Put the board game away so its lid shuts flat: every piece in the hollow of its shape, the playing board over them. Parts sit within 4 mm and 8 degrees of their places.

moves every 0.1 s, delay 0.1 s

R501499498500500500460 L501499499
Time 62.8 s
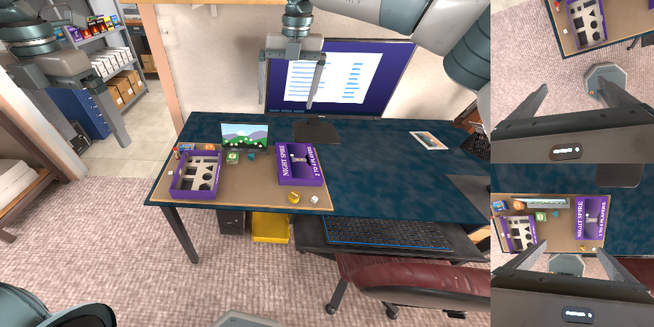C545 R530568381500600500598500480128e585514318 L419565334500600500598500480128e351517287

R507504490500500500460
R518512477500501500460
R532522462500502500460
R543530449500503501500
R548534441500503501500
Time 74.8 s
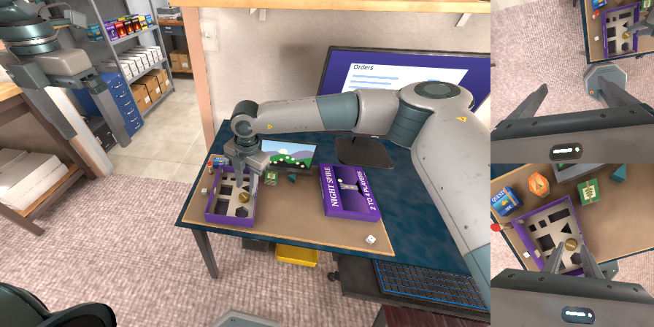C545 R505626351501600502581500442042e586543325 L419565334500600500598500480128e351517288

R563499534507486497506e544496486
R564501535507485497500e542497485
R563502534507486496500e538498485
R561503532507486496500e535500485
R556506530506488496500
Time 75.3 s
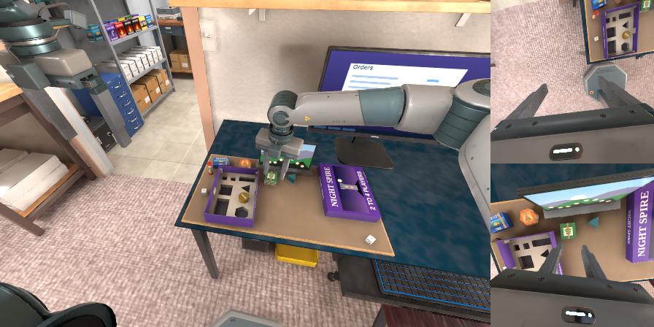C545 R529625364503599511591502459048e601542319 L419565334500600500598500480128e351517288

R542512522505491497500
R526516513503495498500
R512514505
R505507501501499499500
hold
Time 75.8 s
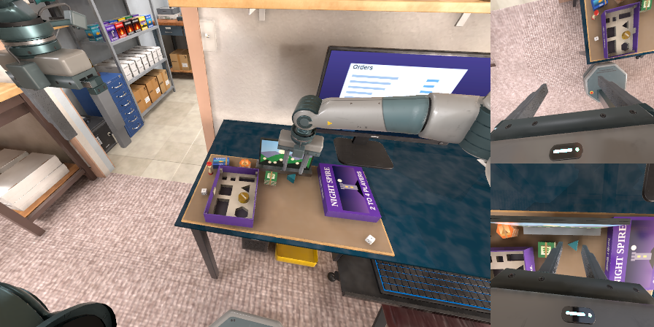C545 R545631373505598518596500471048e611545315 L419565334500600500598500480128e350517288

hold
hold
R500509499
R500518499
R500525498
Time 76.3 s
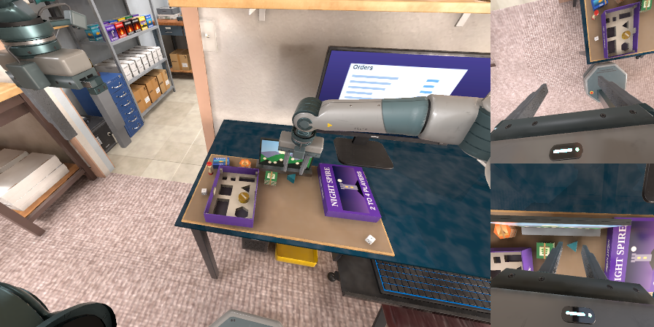C545 R546632373506598518596500471048e611545315 L419565334500600500598500480128e351517288

R501523499
R501515499
hold
hold
hold
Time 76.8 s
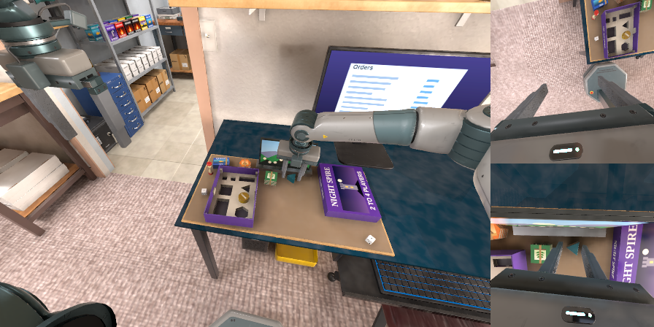C545 R545640373506598518596500471048e610550316 L419565334500600500598500480128e351517287

R500499499500500500478
hold
hold
hold
R501493499
R501482499500500500496
